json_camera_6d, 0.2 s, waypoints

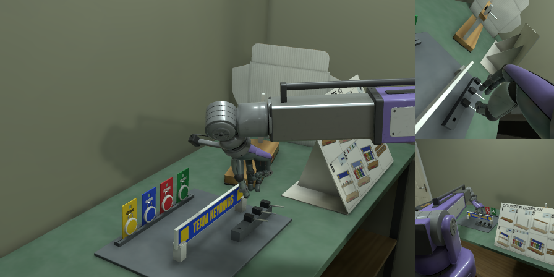R 100 120 1301, 12 95 28, 54 -30 79, 23, tips 15 29 122, 24 66 123, 6 67 123, -9 32 78, -18 32 70. Base. Camera 697, 2 -93 -36
{"arm": {"position": [0.100, 0.120, 1.301], "rotation": [-0.835, -0.052, 0.548, 0.536, -0.301, 0.789], "gripper": 0.023, "thumb": [0.015, 0.029, 0.122], "index": [0.024, 0.066, 0.123], "middle": [0.006, 0.067, 0.123], "ring": [-0.009, 0.032, 0.078], "little": [-0.018, 0.032, 0.070]}, "base": [0.000, 0.000, 0.000]}

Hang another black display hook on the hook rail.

{"arm": {"position": [0.100, 0.143, 1.305], "rotation": [-0.832, -0.048, 0.552, 0.540, -0.296, 0.788], "gripper": 0.023, "thumb": [0.015, 0.028, 0.122], "index": [0.024, 0.067, 0.123], "middle": [0.006, 0.067, 0.123], "ring": [-0.009, 0.032, 0.077], "little": [-0.018, 0.033, 0.070]}, "base": [0.000, 0.000, 0.001]}
